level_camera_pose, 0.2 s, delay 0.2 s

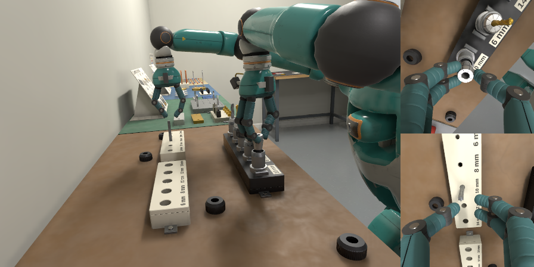R -111 176 905, 1 100 1, 100 -1 6, 20, tips 0 -19 145, 12 18 147, -12 18 146. L 122 185 613, 1 100 -1, 85 0 53, 15, tips 0 16 145, 12 -16 146, -12 -15 146. Base. Camera 1175, -2 27 96, 100 7 0
R472544476501600501600499506020t500500500i500500500m500500500 L530546403501600499585500553015t500500500i500500500m500500500 B500500500

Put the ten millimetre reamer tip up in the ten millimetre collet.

R470546476500600501600500506020i500500499 L531547403501600499585500553000t500487495i500511496m500509497
